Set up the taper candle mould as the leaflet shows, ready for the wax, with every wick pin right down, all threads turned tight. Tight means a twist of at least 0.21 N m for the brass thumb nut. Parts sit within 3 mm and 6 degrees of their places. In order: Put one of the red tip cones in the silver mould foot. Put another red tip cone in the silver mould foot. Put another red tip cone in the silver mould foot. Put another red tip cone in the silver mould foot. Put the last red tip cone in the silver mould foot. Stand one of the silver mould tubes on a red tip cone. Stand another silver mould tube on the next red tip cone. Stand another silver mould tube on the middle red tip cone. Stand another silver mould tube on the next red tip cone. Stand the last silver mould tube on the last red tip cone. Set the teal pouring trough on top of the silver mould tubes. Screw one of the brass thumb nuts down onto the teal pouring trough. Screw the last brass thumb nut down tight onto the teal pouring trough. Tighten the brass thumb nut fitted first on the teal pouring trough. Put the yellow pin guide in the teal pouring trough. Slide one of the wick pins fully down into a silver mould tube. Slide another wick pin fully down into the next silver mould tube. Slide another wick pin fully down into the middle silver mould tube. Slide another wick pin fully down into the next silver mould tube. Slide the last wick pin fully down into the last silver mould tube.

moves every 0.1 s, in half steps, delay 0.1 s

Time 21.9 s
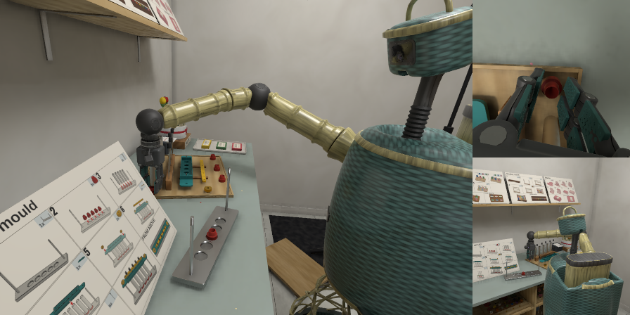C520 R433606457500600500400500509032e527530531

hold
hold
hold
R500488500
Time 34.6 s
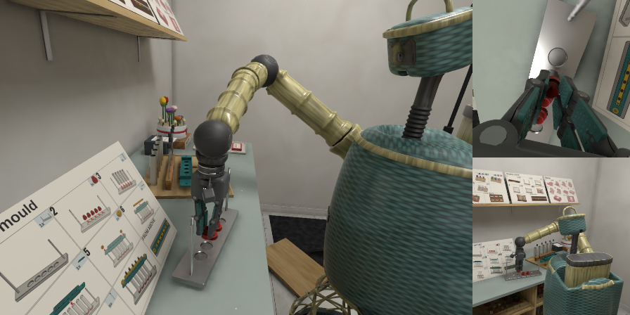C520 R489597390499600500404500526017e525504499

R501538499
R501526499
R501518499
R500516500
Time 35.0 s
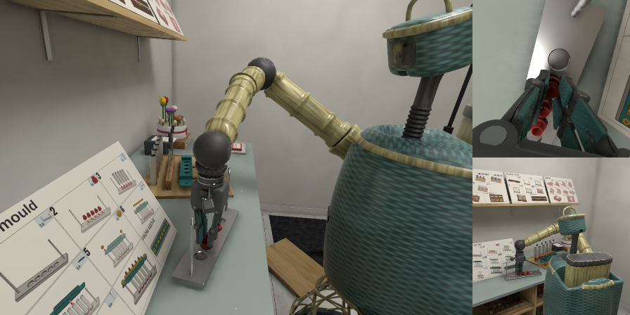C520 R489605390499600500404500526017e523506498

hold
hold
R500502500500500500510
hold
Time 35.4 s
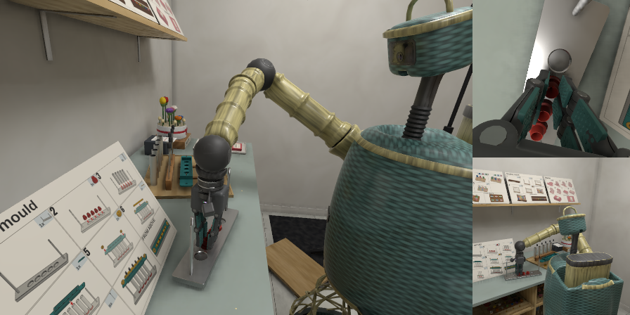C520 R489606390499600500404499526017e523507498

R500500500
hold
hold
hold
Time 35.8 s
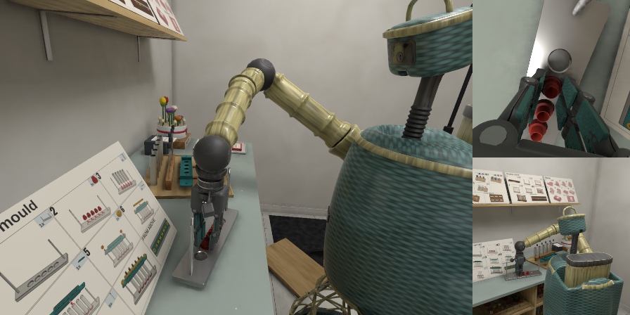C520 R489606390499600500404500526027e523507498

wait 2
R501472504
R500446511501500501505
R498434537
R492442565
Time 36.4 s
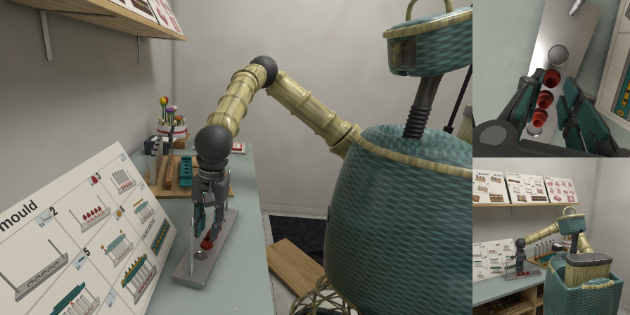C520 R489597393499600500404499526032e527503502

R488452589
R489464598
R489472601501502499500
R487478602
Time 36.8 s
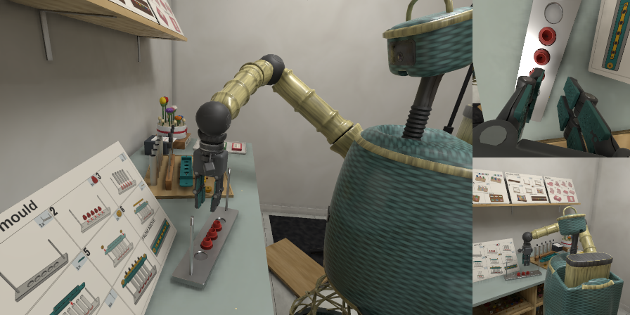C520 R487588413499600500404499527032e537502520

R489482603
R490484605
R493486605
R494486606
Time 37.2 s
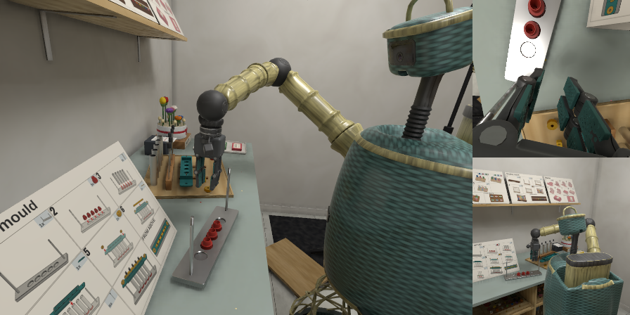C520 R484584436499600500404499527032e548505537

R497488606
R500490606
R501490605e556524563
R504490605e556526560
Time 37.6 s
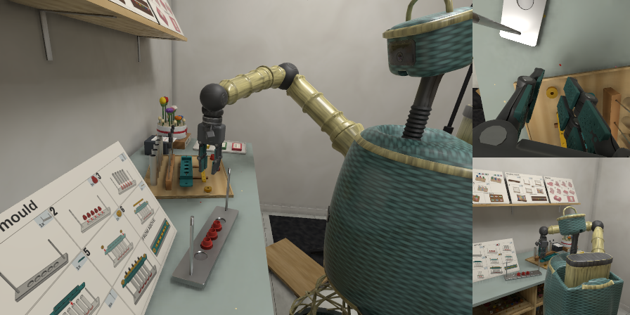C520 R484582459499600499404499527032e560509552

R504492605
R506494606503500500500
R506494606
R506494606
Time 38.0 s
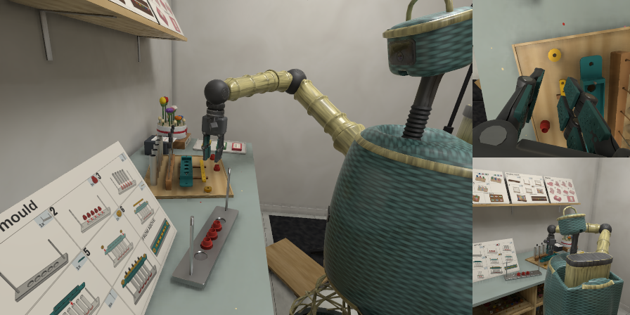C520 R485580482499600500404499527032e574514564

R507500605501500499500
R508510603
R508522600
R508532595e546542536
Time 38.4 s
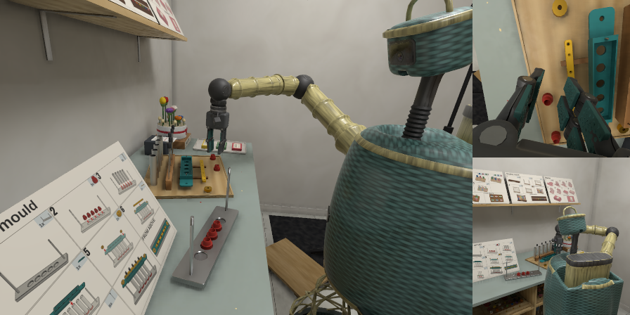C520 R487582505499600500404500527032e586521573

R510538579
R506538562501498499500
R505532538
R502528521
